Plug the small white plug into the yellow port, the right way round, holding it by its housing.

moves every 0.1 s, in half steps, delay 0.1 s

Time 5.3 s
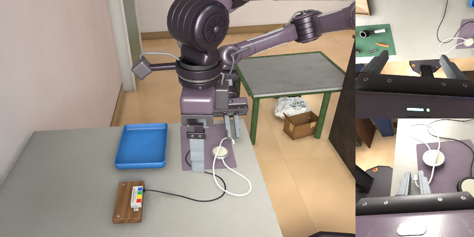C534 R536656447501554416400500498016e607592514 L506588358500600500514500599110e568511315

R502506499
hold
hold
hold
R502498499500500500485
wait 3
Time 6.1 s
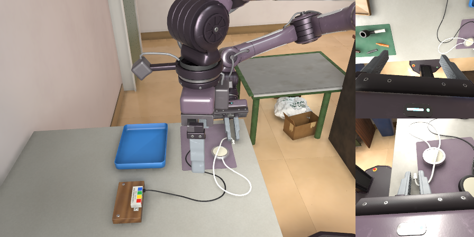C534 R536657447501554416400500498015e606593514 L506588358500600500514500599110e568511315

hold
hold
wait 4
R499482494500502500500
R494466488500504500500
R488450481500506500500
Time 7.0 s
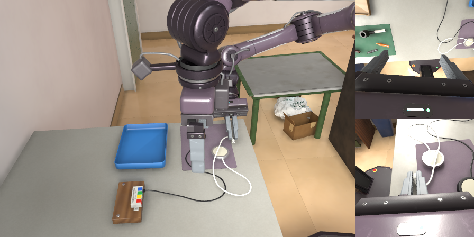C534 R536654446501554416400500499007e607593514 L506588358500600500514500599110e568511315

R482438473500508500500
R470440459500516500500
R456454446498528501500
R445476434499546503500
R435494428499562503500
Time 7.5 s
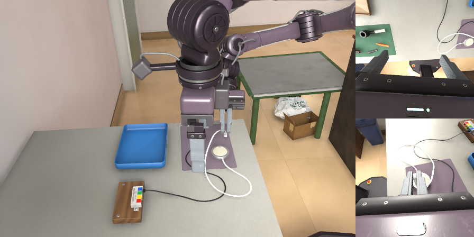C534 R527641435485554417402500517007e608592515 L506588358500600500514500599110e568511315

R429502424496568502500
R425504422496566502500
R425504422496564502500
R428506422499566503500
R429506424499566503500
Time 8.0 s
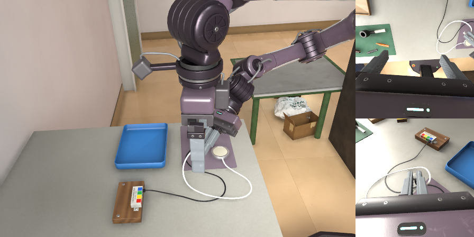C534 R506641414439552440430501571007e608607506 L506588358500600500514500599110e568511315

R432506425499566503500
R436508429501568502500
R443510433501566502500
R452512446501556502500
R456512460501544502500
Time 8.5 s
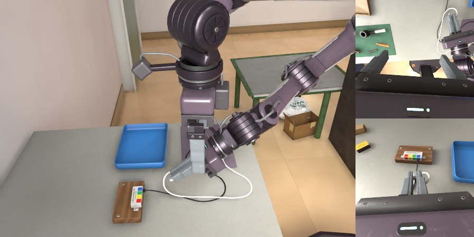C534 R488644394415551485484501599007e593619476 L506588358500600500514500599110e568511315

R458514472501526502500
R463518481
R469520492
R474516498
R482512500
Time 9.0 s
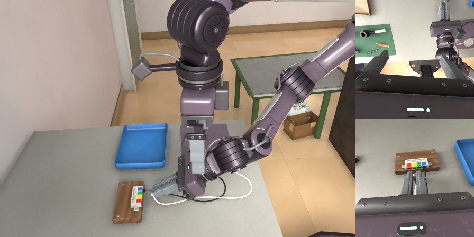C534 R476649388413550500500501600007e582615456 L506588358500600500514500599110e568511315

R488508499
hold
hold
hold
hold
hold
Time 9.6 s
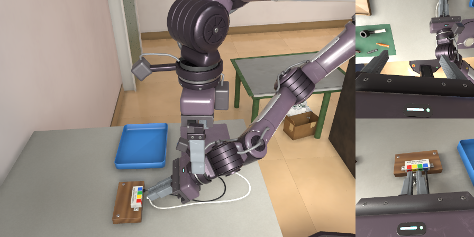C534 R474650388413550499500501600007e581615455 L506588358500600500514500599110e568511315

hold
R503498505
hold
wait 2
R498502501
R494504501
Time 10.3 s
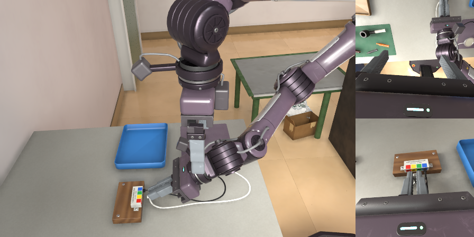C534 R474650388413550499500501600007e581615455 L506588358500600500514500599110e568511315

R491502500
R491498500
hold
hold
hold
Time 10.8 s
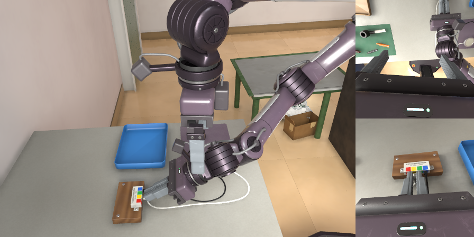C534 R472651388413550499500501600007e581614454 L506588358500600500514500599110e568511315

hold
R501498502
R499498503
R496498502
R496498502
R496498500
R494498501
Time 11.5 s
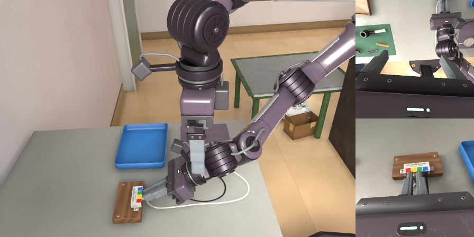C534 R471651388414550499500501600007e580614453 L506588358500600500514500599110e568511315

R490498503
R488498502
R483498502
R481498503
hold
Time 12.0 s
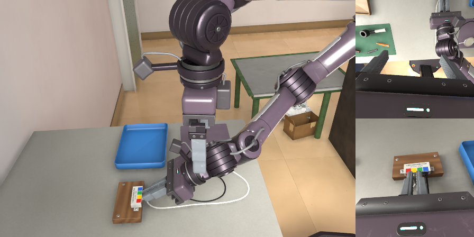C534 R471651388414551500500500600007e580613452 L506588358500600500514500599110e568511315

hold
R491498505
R500498504
R506498503
R510498502
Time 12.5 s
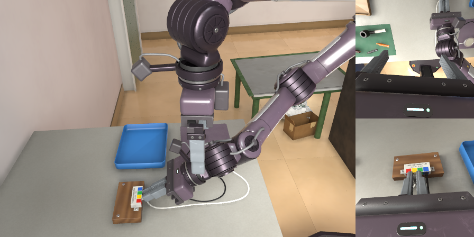C534 R471651388414551499500501600007e580614453 L505588358500600500514500599110e568511315

hold
hold
hold
hold
R503496501500492500500
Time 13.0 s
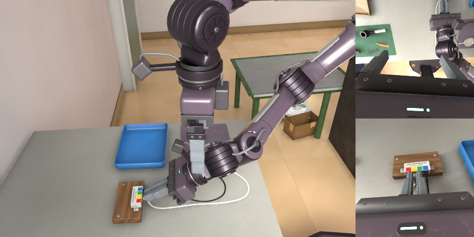C534 R472651388413550499500501600007e580614454 L506588358500600500514500599110e568511315

R503496501500484500500
R503496501
hold
hold
hold
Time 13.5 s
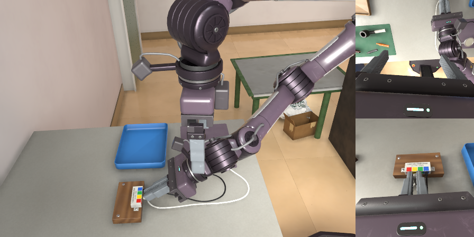C534 R472651388414550493493501600007e581615457 L506588358500600500514500599110e568511315

R500500500
hold
R498498501
R496498502
R495498503
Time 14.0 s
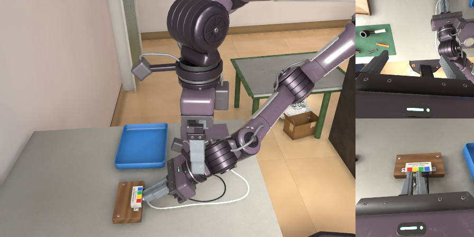C534 R471651387414550493493501600007e581614456 L506588358500600500514500599110e568511315

R495498503
R492498502
R489498501
R488498502
R489498501
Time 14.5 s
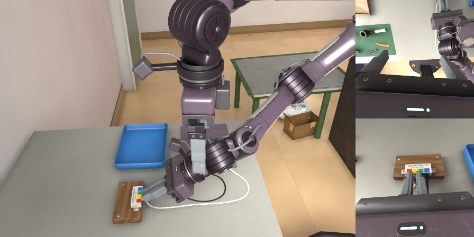C534 R470651388414551493493500600007e580614455 L506588358500600500514500599110e568511315

R489498501
hold
hold
R503496501
R507498501
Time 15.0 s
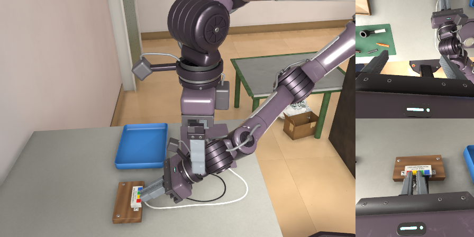C534 R469651388414551493493501600007e580614455 L506588358500600500514500599110e568511315

hold
R507498501500498500500
hold
hold
R503498501500500500500
hold
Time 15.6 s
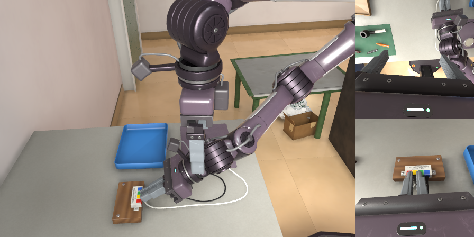C534 R469651388414550493492501600007e580614455 L506588358500600500514500599110e568511315

hold
hold
R504498503500500500510
R504498503500500500507
hold
hold
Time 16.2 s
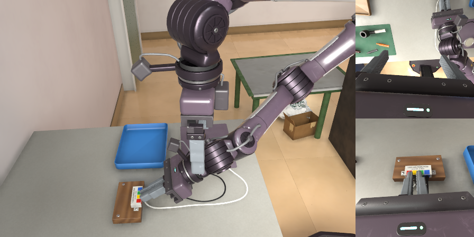C534 R469651388414550493492500600007e580614455 L506588358500600500514500599110e568511315

R504496503
R504484500
R507470501
R523452501
R544436502
